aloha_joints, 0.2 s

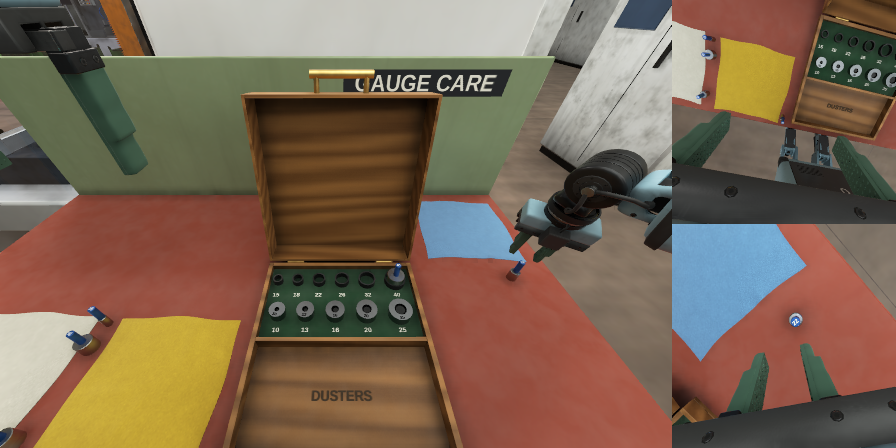R joints 121 64 -103 97 -96 77 -116, 538 -409 120, 20 -6 -98, -50 -87 -5, 35. L joints 2 139 55 106 -40 96 -129, 365 231 424, 0 0 -100, 0 -100 0, 110. Torso joints 446. Base. Head 0 41. Camera 175 0 518, 75 0 -66, 0 -100 0
[0.033, 2.419, 0.955, 1.847, -0.697, 1.677, -2.256, 1.00, 2.104, 1.109, -1.798, 1.689, -1.673, 1.339, -2.019, 0.32, 0.446, 0.000, 0.000, 0.000, 0.003, 0.721]

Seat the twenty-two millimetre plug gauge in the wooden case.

[0.037, 2.420, 0.957, 1.843, -0.695, 1.680, -2.256, 1.00, 2.087, 1.116, -1.819, 1.663, -1.746, 1.300, -2.109, 0.32, 0.445, 0.000, 0.000, 0.000, 0.003, 0.721]
